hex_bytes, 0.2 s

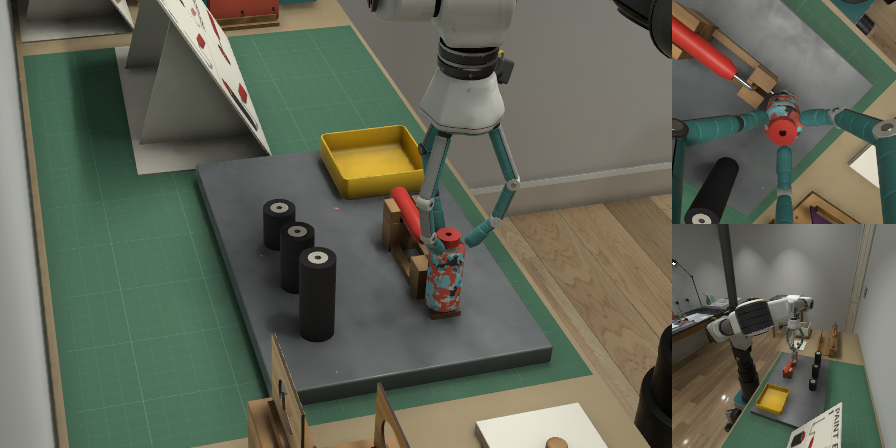R 143 699 1014, 0 100 -1, 42 -1 -91, 34, tips 0 -23 199, 20 12 200, -20 12 199. Camera 831, 1 56 83, 100 -2 0

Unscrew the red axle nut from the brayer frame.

8057F97FD800800800CFC80080F8007F27FA80080E7F8800
